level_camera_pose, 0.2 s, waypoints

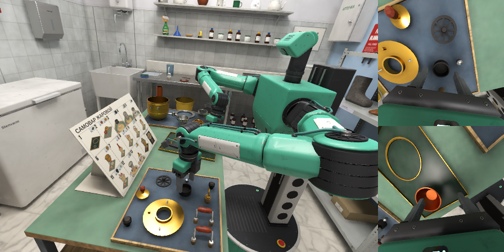R 156 477 858, -14 98 -13, 66 19 73, 85. L 25 483 496, 0 100 0, 58 0 81, 66. Base. Camera 541, 3 44 90, 100 -8 0
R539619465486598487566519573085 L506621374500600500558500581066 B500500500

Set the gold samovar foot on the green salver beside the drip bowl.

R536616477489599489565516574085
